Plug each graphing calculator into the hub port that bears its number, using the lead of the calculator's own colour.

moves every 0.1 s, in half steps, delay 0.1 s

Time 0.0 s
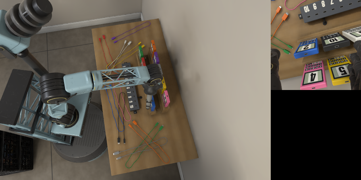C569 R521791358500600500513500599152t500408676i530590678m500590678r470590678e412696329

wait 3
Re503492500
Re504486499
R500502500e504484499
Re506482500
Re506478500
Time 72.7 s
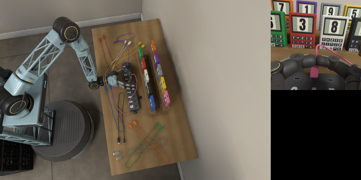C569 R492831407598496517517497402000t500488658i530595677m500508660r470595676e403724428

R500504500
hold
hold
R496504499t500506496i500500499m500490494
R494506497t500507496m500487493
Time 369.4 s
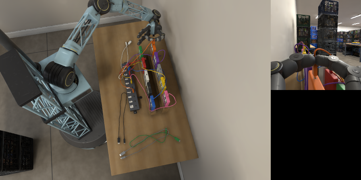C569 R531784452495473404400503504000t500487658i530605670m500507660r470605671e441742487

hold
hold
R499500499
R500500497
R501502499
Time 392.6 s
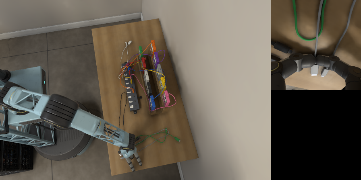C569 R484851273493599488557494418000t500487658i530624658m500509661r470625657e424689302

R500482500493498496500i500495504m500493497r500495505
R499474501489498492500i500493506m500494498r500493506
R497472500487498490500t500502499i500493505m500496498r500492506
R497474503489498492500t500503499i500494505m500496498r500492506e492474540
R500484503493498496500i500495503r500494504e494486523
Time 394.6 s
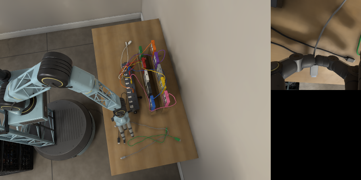C569 R475842325501598482537483408000t500487658i530605672m500507660r470601674e418673348

R486490562503518475500r500495502
R486488551506514469500t500505497m500492495
R490488544507512465500t500503498m500494497r500499501
R493488541508512460500t500504498
R494488537511510458500t500503498i500505497r500502499
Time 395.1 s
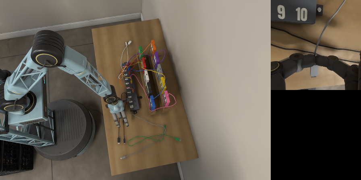C569 R473839340521597484518480404000t500487658i530605672m500507660r470595676e411668363

R496486533513508453500t500504498i500504497
R499484527514506452500t500505497i500503498m500492495r500500499e487512561
R503482525514504452500r500499501e503522551
R506484523513502453500t500506497i500497502m500491495e517532540
R508484517511500455500i500498501r500499501e530544533
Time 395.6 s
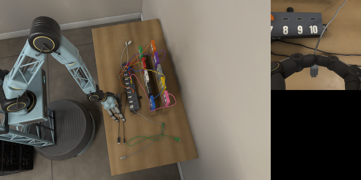C569 R473835349558581492504487401000t500487658i530609670m500507660r470596675e406669379

R510484516511498455500e541556533
R513482516510496453500i500499500m500490494r500499500e549568533
R516480516507494451500i500497502r500499500
R521482513506494449500i500495502
R528484511507494448500
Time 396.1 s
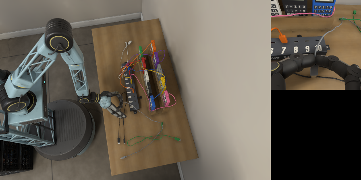C569 R477828354587550500503495400000t500487658i530605671m500507661r470595676e416683387

R540488514507494448500e565620528
R551494517506494449500i500495502
R562506520504494462500i500494503
R569516518503498480500
R561518513e511528503
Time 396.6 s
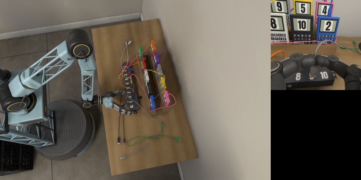C569 R489824358599510506507497400000t500487658i530598675m500507661r470594676e430709393

R545518511e506518503
R527514507
Ri500499500m500491495
Rt500504498m500493496
Rt500503498i500503499m500495497r500503499
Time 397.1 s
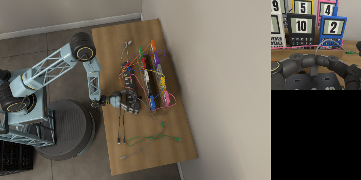C569 R499828360600507506506497400000t500487658i530595676m500507661r470594676e432714393

Ri500507497r500506497
Ri500507496r500507497
R499502499i500506497r500506497
R494506500500500494500
R492510500501500493500i500503499r500503498
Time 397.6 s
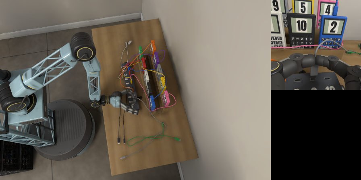C569 R499828360600507506506497400000t500487658i530601673m500507661r470601673e432714393

R497510500
R503506500
R506504500
R506506500
R503506500i500500499
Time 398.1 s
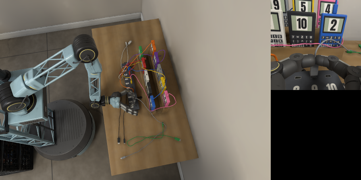C569 R499830361600504506506497400000t500487658i530605672m500507661r470604671e434718393

R500506500
hold
Ri500499501m500494497r500499501
Rt500504498i500496502m500493496r500496502
Rt500505497i500494503m500492495r500494503
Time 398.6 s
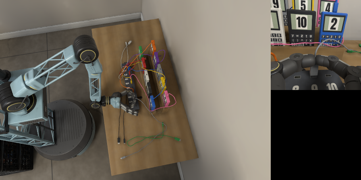C569 R499831360600504506506498400000t500487658i530604672m500507661r470604672e434719393

Rt500506496i500495503m500490494
R499502499t500509495i500496502m500486491r500496502
R499506499i500497502r500497502
R497514500i500497501r500497502
R497520500i500498501r500497501
